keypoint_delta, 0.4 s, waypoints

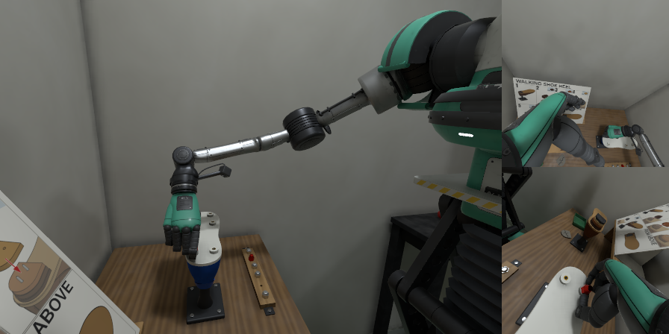R -126 328 491, 0 100 0, 22 0 -97, 9, tips 18 30 106, 18 65 107, 6 43 74, -10 40 66, -21 39 59. L -38 -151 229, -13 68 72, 85 -29 43, 96, tips 15 12 123, 21 -106 124, 4 -106 125, -13 -107 122, -28 -104 102. Base. Camera 494, 1 24 97, 100 -2 0

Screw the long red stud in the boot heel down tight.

R500499499498500496503500507t500498500i500496501m500500500r500500500l500500500 L501500500499500500499500500 B500500500
